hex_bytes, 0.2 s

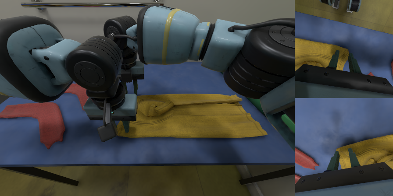R -67 284 321, 0 100 -1, 100 0 3, 29. L -82 291 163, -1 100 0, -100 -1 1, 29. Base. Head 0 45. Camera 331, 0 71 71, 100 0 0

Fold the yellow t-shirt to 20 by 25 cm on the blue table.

7F87CF83E7FC81A810BC480B7DF81D7FE8007C3BBE800800800800800
